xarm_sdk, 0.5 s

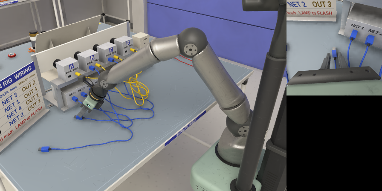R 606 339 39, 54 29 -79, 48 -88 0, 25. Base. Camera -270 861 752, 58 -60 -54, -73 -68 -2
arm.set_servo_cartesian([605.5, 339.0, 38.8, 179.8, -37.7, 29.0])
arm.set_gripper_position(190)
base.move(0.0, 0.0, 0.0)

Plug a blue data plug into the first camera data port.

arm.set_servo_cartesian([616.0, 343.7, 16.5, 180.1, -38.1, 29.4])
